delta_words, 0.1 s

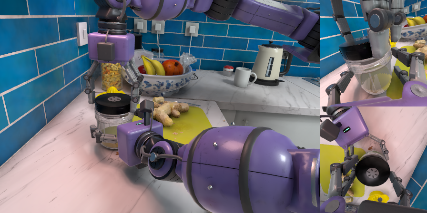R -105 210 510, 0 100 0, -100 0 7, 100. L -103 283 515, -57 17 80, 82 1 58, 108. Camera 338, 3 39 92, 100 -7 0

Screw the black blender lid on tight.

R right 0 tipaway 0 open 12 L right 0 tipaway 0 open 14
